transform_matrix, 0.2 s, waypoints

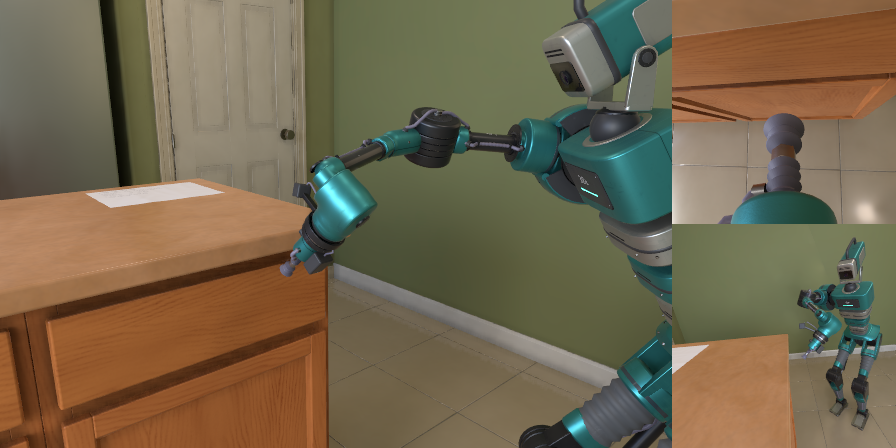R 612 35 867, 60 -37 -71, -57 -82 -6, 40. Camera 455 845 1156, 9 -97 -25, -100 -9 0
matrix: 0.558 -0.573 0.601 0.612 -0.444 -0.817 -0.367 0.035 0.702 -0.062 -0.710 0.867; gripper: 0.040

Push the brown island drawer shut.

done
